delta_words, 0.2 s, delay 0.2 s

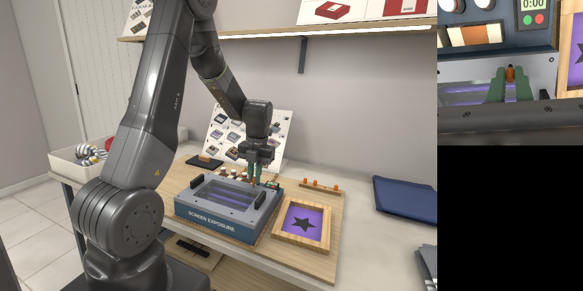R 120 371 691, 0 100 0, 87 0 -50, 13. Base. Camera 1286, 0 34 94, 100 0 0

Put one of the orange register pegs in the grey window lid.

R right 1 down 2 close 4 B500500500
